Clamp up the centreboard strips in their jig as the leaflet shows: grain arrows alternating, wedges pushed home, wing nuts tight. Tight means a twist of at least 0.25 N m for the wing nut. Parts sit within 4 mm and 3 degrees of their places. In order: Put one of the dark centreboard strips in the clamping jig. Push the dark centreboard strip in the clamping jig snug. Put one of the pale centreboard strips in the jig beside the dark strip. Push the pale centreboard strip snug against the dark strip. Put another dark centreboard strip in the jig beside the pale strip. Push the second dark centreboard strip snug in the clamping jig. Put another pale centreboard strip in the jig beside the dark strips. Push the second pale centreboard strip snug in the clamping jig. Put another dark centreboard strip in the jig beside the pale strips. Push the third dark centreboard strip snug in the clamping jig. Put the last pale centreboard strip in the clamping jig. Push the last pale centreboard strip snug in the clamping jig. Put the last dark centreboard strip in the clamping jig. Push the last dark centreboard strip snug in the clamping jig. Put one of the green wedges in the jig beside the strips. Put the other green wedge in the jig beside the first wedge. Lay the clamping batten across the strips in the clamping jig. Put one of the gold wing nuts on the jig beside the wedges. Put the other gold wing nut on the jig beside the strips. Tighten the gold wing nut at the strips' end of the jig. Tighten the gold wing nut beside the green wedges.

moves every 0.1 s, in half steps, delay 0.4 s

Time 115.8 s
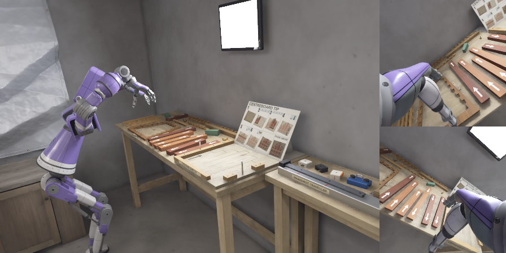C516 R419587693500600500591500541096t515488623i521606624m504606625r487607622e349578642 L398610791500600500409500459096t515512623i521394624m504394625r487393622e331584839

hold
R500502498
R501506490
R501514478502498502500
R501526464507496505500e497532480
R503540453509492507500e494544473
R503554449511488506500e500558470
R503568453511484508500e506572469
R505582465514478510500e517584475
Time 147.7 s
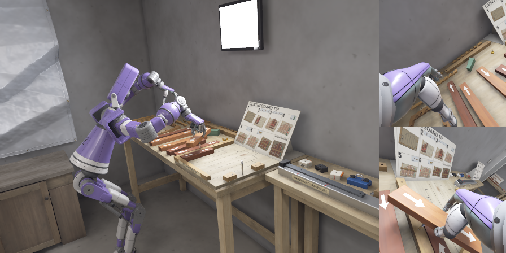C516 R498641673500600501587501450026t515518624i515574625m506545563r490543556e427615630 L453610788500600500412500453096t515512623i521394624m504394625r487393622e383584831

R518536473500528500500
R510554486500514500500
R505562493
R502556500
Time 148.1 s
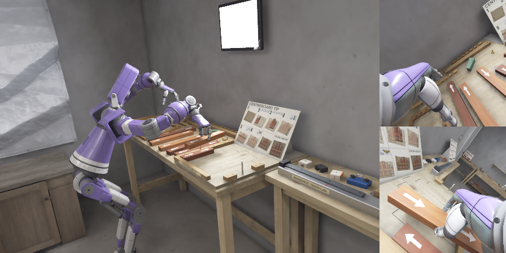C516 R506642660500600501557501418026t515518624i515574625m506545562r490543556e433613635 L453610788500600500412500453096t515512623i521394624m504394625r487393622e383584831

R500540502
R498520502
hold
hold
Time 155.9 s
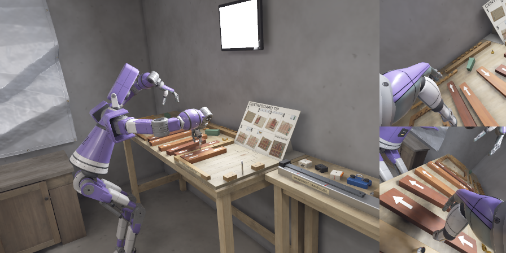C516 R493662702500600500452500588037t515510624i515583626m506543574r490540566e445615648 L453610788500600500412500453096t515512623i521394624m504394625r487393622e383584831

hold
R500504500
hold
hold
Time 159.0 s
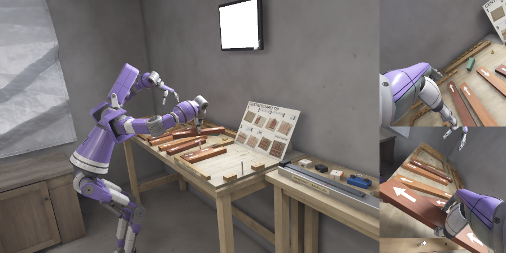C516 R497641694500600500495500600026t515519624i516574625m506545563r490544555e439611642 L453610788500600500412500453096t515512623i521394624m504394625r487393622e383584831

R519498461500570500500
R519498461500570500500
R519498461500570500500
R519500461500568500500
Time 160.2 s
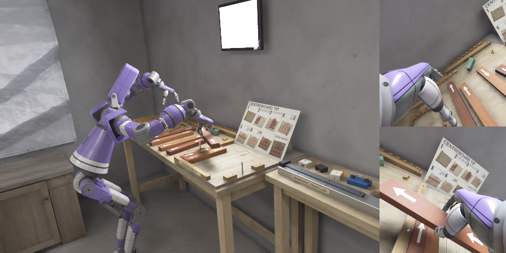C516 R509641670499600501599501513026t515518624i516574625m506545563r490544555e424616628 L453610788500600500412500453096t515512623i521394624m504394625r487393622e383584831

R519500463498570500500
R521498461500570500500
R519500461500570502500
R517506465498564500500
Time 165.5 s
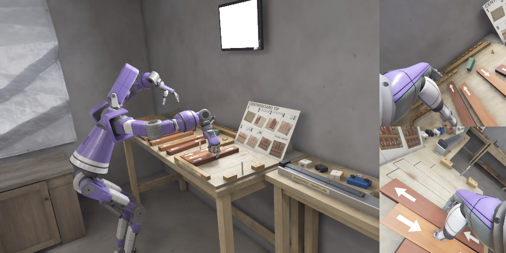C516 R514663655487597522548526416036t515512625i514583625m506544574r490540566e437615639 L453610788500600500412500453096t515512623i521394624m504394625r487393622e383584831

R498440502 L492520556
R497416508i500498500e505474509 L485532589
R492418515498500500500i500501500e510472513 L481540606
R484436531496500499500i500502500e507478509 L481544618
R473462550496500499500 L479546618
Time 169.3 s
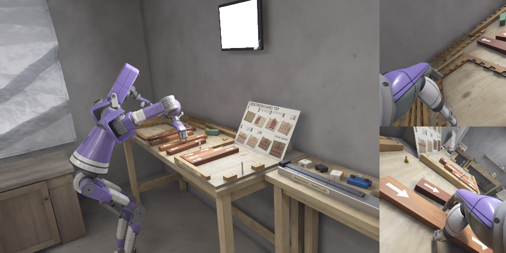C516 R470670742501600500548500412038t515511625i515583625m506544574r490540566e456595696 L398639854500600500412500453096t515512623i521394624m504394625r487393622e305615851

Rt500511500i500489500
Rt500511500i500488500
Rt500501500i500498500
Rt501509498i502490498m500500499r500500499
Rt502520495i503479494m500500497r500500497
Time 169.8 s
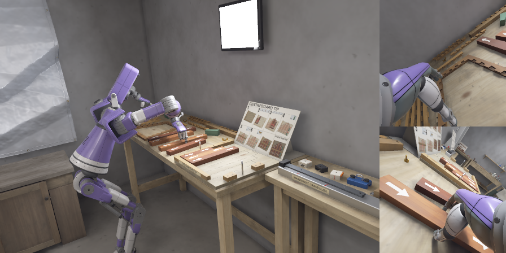C516 R470670742501600500548500412034t515513625i515580625m506544574r490540566e456595696 L398639854500600500412500453096t515512623i521394624m504394625r487393622e305615851

Rt502528493i503472492
Rt502527493m500500497r500500497
Rt502530491i504471491m500500497r500500497
Rm500500497
Rt503530492m500500497r500500497
Rm500500497r500501497
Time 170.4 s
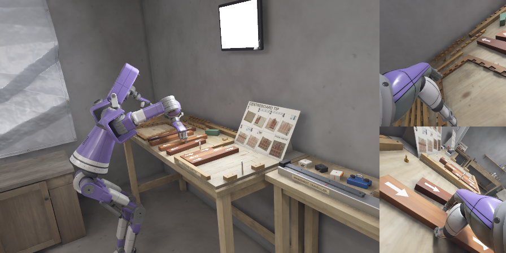C516 R470670742501600500548500412026t515518624i515574625m506544571r490540563e456595696 L398639854500600500412500453096t515512623i521394624m504394625r487393622e305615851

R500484500
R500456500t502529492m500500497r500501498
R500418500
R500386498i503472492m500501497r500501498
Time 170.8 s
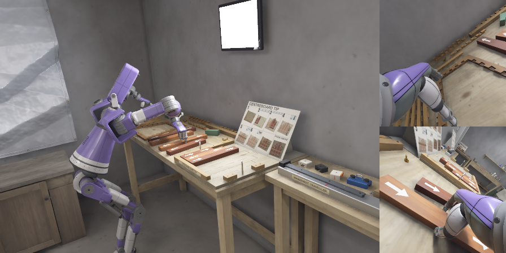C516 R470670742500600500548500412025t515519624i516574625m506544568r490540560e456595696 L398639854500600500412500453096t515512623i521394624m504394625r487393622e305615851

R503380493e476444477
R508404485t503528492r500501499e478454475
R519440467
R536466442
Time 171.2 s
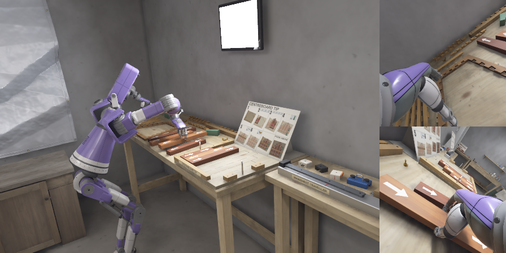C516 R470662742500600500548500412025t515519624i516574625m506544564r490542557e455592694 L398639854500600500412500453096t515512623i521394624m504394625r487393622e305615851

R550482416
R562494396
R566500385e484522403
R568500385e477520408
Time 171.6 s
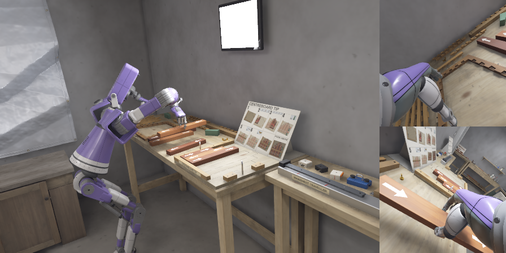C516 R472643739500600500548500413026t515519624i517574625m506545563r490543556e451583688 L397639854500600500412500453096t515512623i521394624m504394625r487393622e305615851

R570498383e477534412
R570498383t504528493i502472492e480550420
R570500381
R570500385
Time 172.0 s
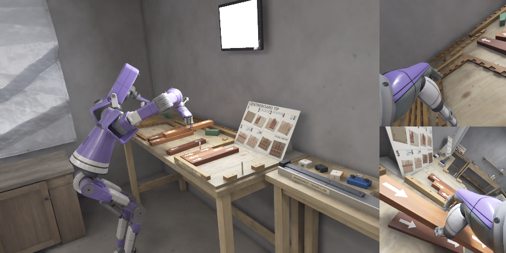C516 R484641719500600500548500412026t515519624i517574625m506545563r490543556e449587671 L398639854500600500412500453096t515512623i521394624m504394625r487393622e305615851

R570500383
R570498385t503527493i502473493e484540462
R570498385i502474493
R572500382t502526493
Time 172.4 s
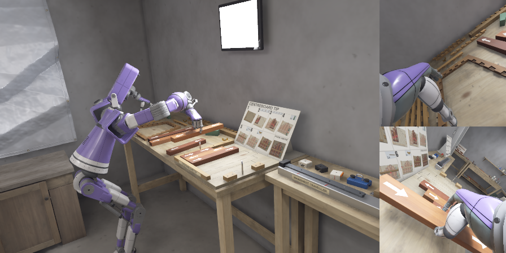C516 R498641695500600501548501412026t516519624i516574625m506545563r490543556e445595654 L398639854500600500412500453096t515512623i521394624m504394625r487393622e305615851

R570498385t501525494i503475494
R570498383t500524494i503477494
R560506400t500523494i504477494
R545520431t500522495i504478495
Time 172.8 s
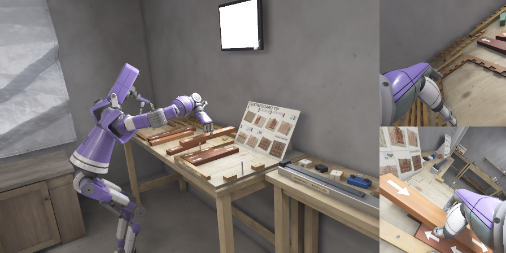C516 R512641671499600500548501412026t517519624i514574625m506545563r490543556e441602646 L398639854500600500412500453096t515512623i521394624m504394625r487393622e305615851

R527538462t500521495
R516556482t500522495
R507560495i503477494
R504552499t500523495i503476494
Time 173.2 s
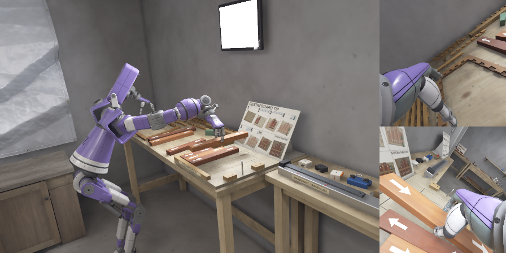C516 R525642648499600501548501412026t517519624i514574625m506545563r490543556e442604646 L398639854500600500412500453096t515512623i521394624m504394625r487393622e305615851

R502532502t501524494
R500514502t501525494i503475493
hold
hold
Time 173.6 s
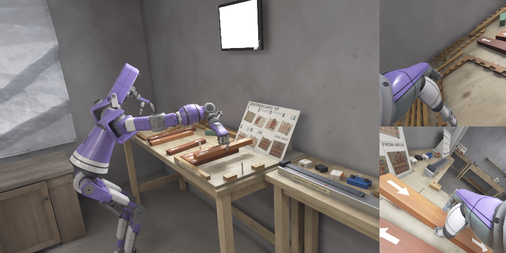C516 R529652642500600500548500412026t517519624i515575626m506545563r490543556e443608646 L398639854500600500412500453096t515512623i521394624m504394625r487393622e305615851

hold
Rt501526493i502474492
hold
R498496502t502527493
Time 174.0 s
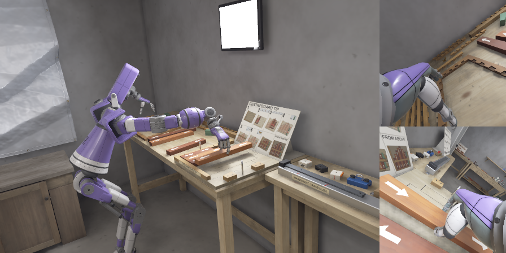C516 R529657642500600500548500412026t516518624i516574626m506545563r490543556e443610646 L398639854500600500412500453096t515512623i521394624m504394625r487393622e305615851

Ri504474493
hold
Rt501525493i503475493
hold
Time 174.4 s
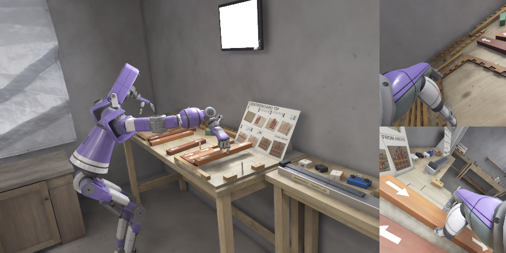C516 R529657642500600500548500412026t516518624i515574625m506545563r490543556e443610646 L398639854500600500412500453096t515512623i521394624m504394625r487393622e305615851

R500500500
R500512500498498500500
R500524498498496498500
R500534498t501524495i504476494
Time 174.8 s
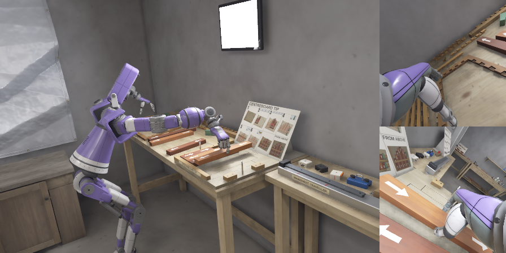C516 R529657643500600500548500412026t516518624i515574625m506545563r490543556e443610646 L398639854500600500412500453096t515512623i521394624m504394625r487393622e305615851

R500534498
R498528500
R498518500
R496510499i504477494
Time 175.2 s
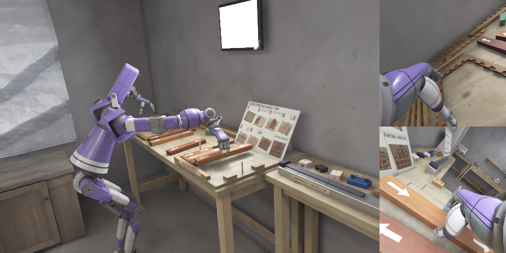C516 R529659643501600499550499413026t516518624i514574625m506545563r490543556e443610645 L398639854500600500412500453096t515512623i521394624m504394625r487393622e305615851

R491504495i503477494
Rt500524494i503477494
Rt500526493i503475493
Ri503474493
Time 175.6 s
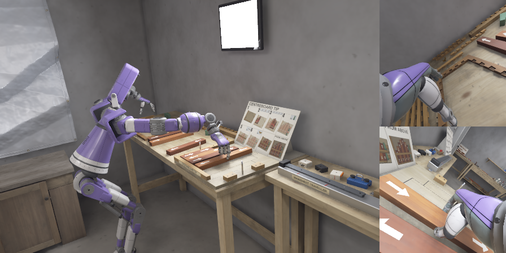C516 R529666642501600499550499413026t516518624i515574625m506545563r490543556e442612645 L398639854500600500412500453096t515512623i521394624m504394625r487393622e305615851

Rt500527493
R500502500t500521495i502479495
Rt500507499i501493499
Rt501499500i501500500
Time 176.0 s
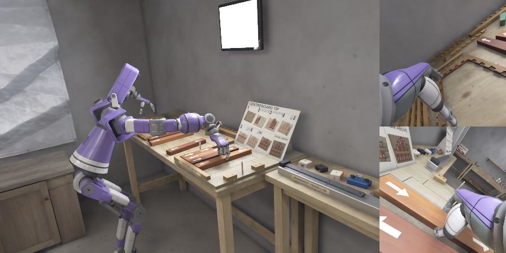C516 R528666642501600499550499413026t516518624i515574625m506545563r490543556e441613644 L398639854500600500412500453096t515512623i521394624m504394625r487393622e305615851

Rt501499500i501501500
Rt500498500i500502500
Rt500498500i500502500
Rt499495500i500505500m500499502r500499502
Rm500499506r500499505
Rt499498500m500498507r500499505
Rm500499507r500499506
R500498500m500500506r500499505
R502494498511500506500r500499504
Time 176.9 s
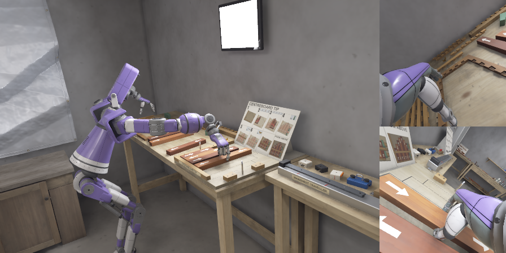C516 R528666642501600499550499413032t516514624i515578625m506545563r490543556e441613644 L398639854500600500412500453096t515512623i521394624m504394625r487393622e305615851

R501490494522500513500
R503488493529500516500m500500501r500500501
R502488498529500516500r500500501
R495492509518500510500
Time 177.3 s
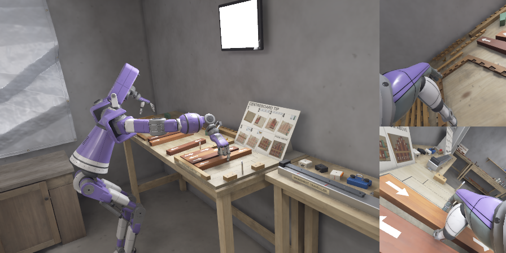C516 R528666642501600499550499413035t515512624i515581625m506543572r490541563e442613644 L398639854500600500412500453096t515512623i521394624m504394625r487393622e305615851

R489496520
R487498522e490494489
R488498518500500500500e493494491
R490500516i500498500e493496493
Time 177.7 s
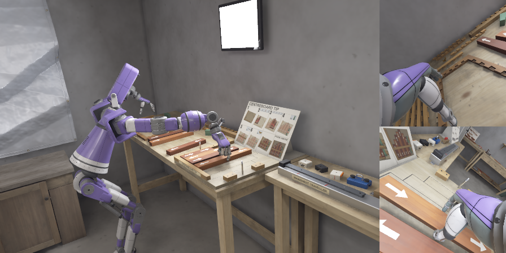C516 R528664641491598517549519415035t515512624i515581625m506543574r490540566e444612647 L398639854500600500412500453096t515512623i521394624m504394625r487393622e305615851

R492500513i500497500
R495500509i499497500
hold
Ri500497500
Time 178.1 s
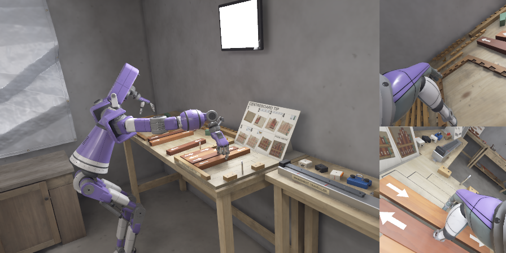C516 R526663645490598519549522415036t515512624i515583625m506543574r490540566e443611646 L398639854500600500412500453096t515512623i521394624m504394625r487393622e305615851

hold
R498496500t500498500i500499500
R498476502
R497456507
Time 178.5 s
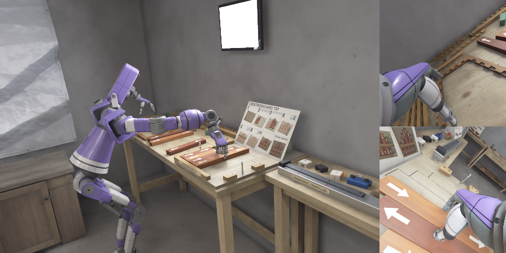C516 R525663647490598519549522415035t515512624i514582625m506543574r490540566e442611645 L398639854500600500412500453096t515512623i521394624m504394625r487393622e305616851

R492454527i500499500
R483464553i500501500
R472482589498500498500
R465492618496500499500i501502500e503490508
R459498633494500499500e513486520
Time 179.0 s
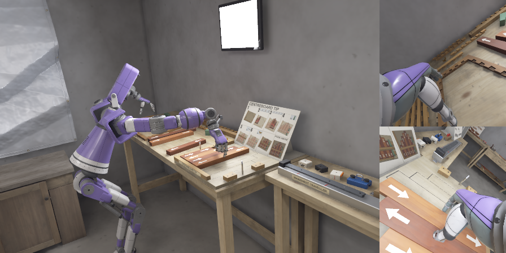C516 R524659648490598519549522415037t515511624i514582625m506543574r490540566e442610645 L398639854500600500412500453096t515512623i521394624m504394625r487393622e305616851

R457500636496500499500i500501500e521484531
R457502636496500499500e529484544
R457500636496500499500e532484554
R459500633496500499500e536484566
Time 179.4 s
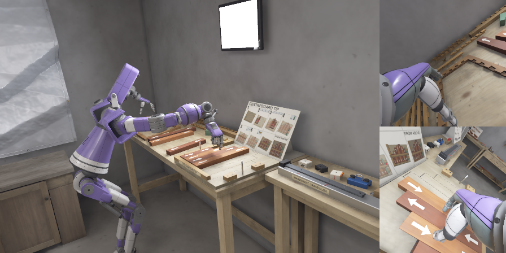C516 R519654664491598518549520415037t515510624i515582625m506543574r490540566e442608645 L398639854500600500412500453096t515512623i521394624m504394625r487393622e305615851

R459500635e535482574
R459500633496500501500e534484584
R457500634496500499500e532482592
R446502629496500499500e524474596
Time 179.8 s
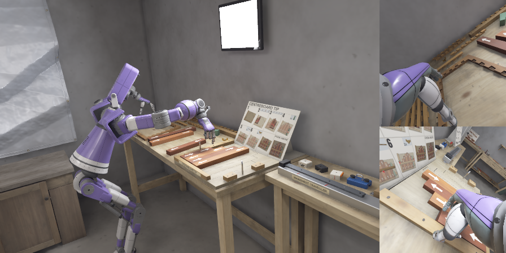C516 R511654691493599514549515414038t515510624i515583625m506543574r490540566e447605653 L398639854500600500412500453096t515512623i521394624m504394625r487393622e305615851

R437500622498500498500e513466593
R426498616496500499500e504456598
R419498613496500499500e498460599
R417498609496502499500e491462604
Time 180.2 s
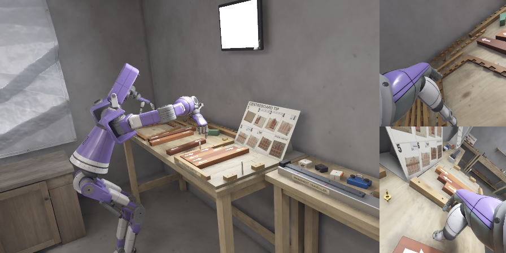C516 R502654718494599511549512414038t515510624i515583625m506543574r490540566e454601670 L398639854500600500412500453096t515512623i521394624m504394625r487393622e305615851

R415500609496502499500e483468606
R417500609496500499500e472468613
R417500609496500499500e468482614
R417498609496500499500e464496612
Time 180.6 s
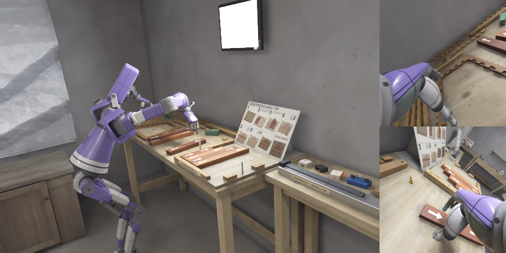C516 R488654743496600507549508413038t515510624i515583625m506543574r490540566e456593690 L398639854500600500412500453096t515512623i521394624m504394625r487393622e305615851

R415500609496500499500e458506613
R417502607496500499500e453520610
R420502605498500498500e458546601
R437512580498500498500e469558579
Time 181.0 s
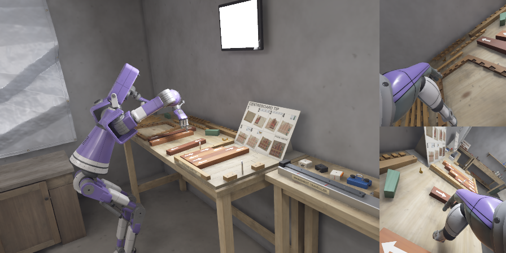C516 R471654765498600504548504413038t515510624i515583625m506543574r490540566e451588714 L398639854500600500412500453096t515512623i521394624m504394625r487393622e305615851

R464520548e481544547
R483526523e493534523
R495526507e503526508
R500520500
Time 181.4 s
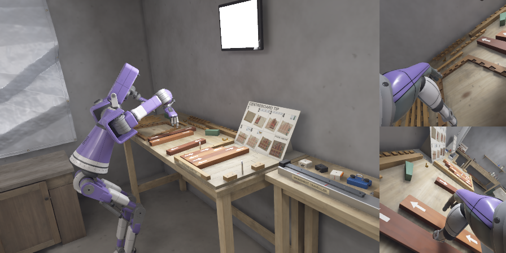C516 R453654787499600501548501413038t515510624i515583625m506543574r490540566e442592737 L398639854500600500412500453096t515512623i521394624m504394625r487393622e305615851

hold
hold
hold
R502516500t500502500i500498500
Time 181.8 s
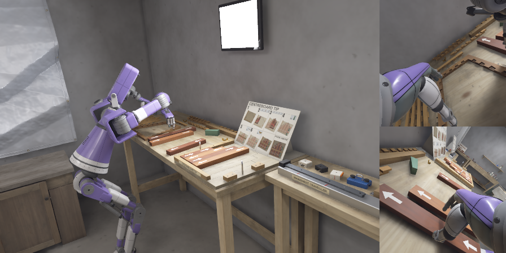C516 R448659794500600500548500412038t515510624i515583625m506543574r490540566e439600743 L398639854500600500412500453096t515512623i521394624m504394625r487393622e305615851

R504532501t500505500i501495500r500500499e505528505
R504544501t500502500i500498500r500499500e507536503
R502542502t500505500i500495500r500500499e504534501
R500534500t500499500i500501500r500500501e504528501
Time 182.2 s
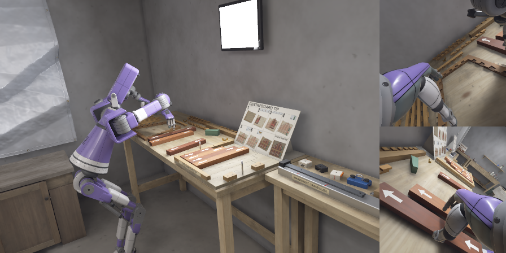C516 R448660794500600500548500412038t515510624i515583625m506543574r490540566e440601743 L398639854500600500412500453096t515512623i521394624m504394625r487393622e305615851

R500522500e503522504
R500512500e502512500
Re500504502
hold
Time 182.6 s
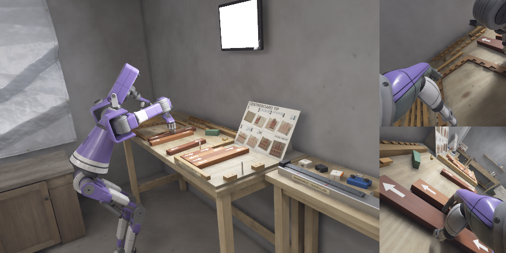C516 R449668794500600500548500412031t515515624i515579626m506543574r490540566e441607744 L398639854500600500412500453096t515512623i521394624m504394625r487393622e305615851

hold
Rt500503500i500497500
Rt500509500i500492500
Rt500503500i500497500r500500499
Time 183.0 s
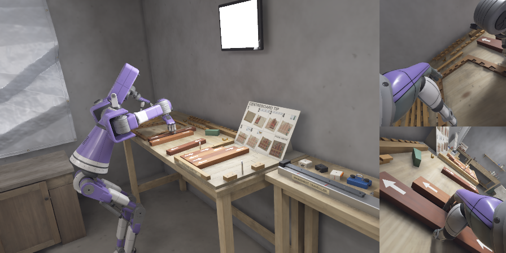C516 R449670794500600500548500412034t515513624i515581625m506543574r490540567e441610744 L398639854500600500412500453096t515512623i521394624m504394625r487393622e305615851

Rt501512498i501489498m500500498r500500498
Rt501521495i502479495m500500497r500500497
Rt502528492i503471492m500500497r500500497
Rt502527493m500500497r500500497
Rt502529492i504470492m500500497r500500497
